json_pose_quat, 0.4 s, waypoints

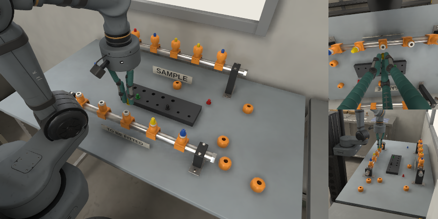R 396 -68 148, 1 0 -100, -58 81 -1, 11. Base. Camera -3 -379 600, 64 30 -71, 43 -90 1
{"arm": {"position": [0.396, -0.068, 0.148], "rotation": [0.006, -0.307, 0.952, -0.001], "gripper": 0.011}, "base": [0.000, 0.000, 0.000]}

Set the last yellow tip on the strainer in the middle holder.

{"arm": {"position": [0.389, -0.068, 0.157], "rotation": [0.001, -0.307, 0.952, 0.001], "gripper": 0.009}}
